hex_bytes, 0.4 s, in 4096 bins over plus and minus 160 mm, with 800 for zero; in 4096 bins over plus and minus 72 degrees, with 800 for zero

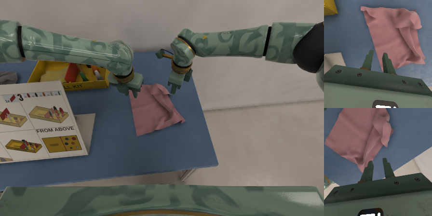R 53 470 403, -8 99 9, 33 -6 94, 28. L -126 474 375, -1 99 15, 97 5 -24, 27. Base. Head 0 57. Camera 592, 0 84 54, 100 0 0

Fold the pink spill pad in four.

60C64E8A08427AC697BF255A9EC8D97CB78C901C11800800800800800
